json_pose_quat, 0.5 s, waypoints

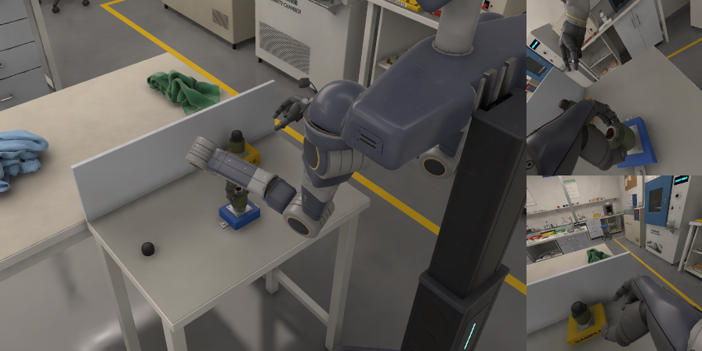R 604 -105 174, 42 58 -70, 81 -59 0, 29, tips 15 16 124, 15 77 125, 7 44 74, -10 40 66, -22 39 59. L 498 127 86, 1 0 -100, -26 96 0, 39, tips 15 -19 124, 24 -74 125, 7 -73 125, -10 -42 56, -22 -42 51. Base. Camera -431 804 1119, 59 -49 -64, -64 -77 0
{"right": {"position": [0.604, -0.105, 0.174], "rotation": [0.177, -0.820, -0.418, -0.348], "gripper": 0.029, "thumb": [0.015, 0.016, 0.124], "index": [0.015, 0.077, 0.125], "middle": [0.007, 0.044, 0.074], "ring": [-0.010, 0.040, 0.066], "little": [-0.022, 0.039, 0.059]}, "left": {"position": [0.498, 0.127, 0.086], "rotation": [0.003, -0.133, 0.991, 0.000], "gripper": 0.039, "thumb": [0.015, -0.019, 0.124], "index": [0.024, -0.074, 0.125], "middle": [0.007, -0.073, 0.125], "ring": [-0.010, -0.042, 0.056], "little": [-0.022, -0.042, 0.051]}, "base": [0.000, 0.000, 0.000]}

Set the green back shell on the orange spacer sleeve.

{"right": {"little": [-0.021, 0.039, 0.059]}, "left": {"position": [0.497, 0.127, 0.085], "rotation": [0.002, 0.374, 0.927, 0.001], "gripper": 0.024, "thumb": [0.016, -0.042, 0.119], "index": [0.022, -0.061, 0.122], "middle": [0.006, -0.063, 0.122], "ring": [-0.011, -0.043, 0.056], "little": [-0.021, -0.041, 0.052]}}
